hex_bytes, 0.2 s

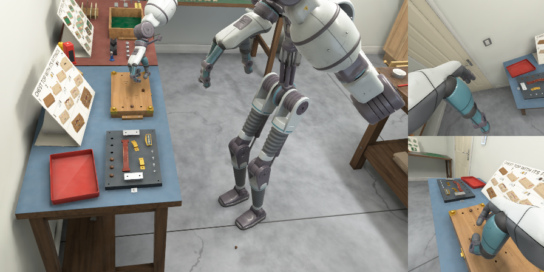R -214 1001 1599, 27 93 -23, -57 -4 -82, 12, tips 24 35 133, 26 82 135, 8 54 93. L 112 491 859, 0 100 0, 86 0 51, 119, tips 21 14 152, 30 -130 154, 6 -130 154. Base. Camera 1906, 6 64 77, 99 -10 0

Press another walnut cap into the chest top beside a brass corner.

7FD7FD8137F19C3844E58800800800800800800800800800800800800800800800000800800800800800800800800800800800800
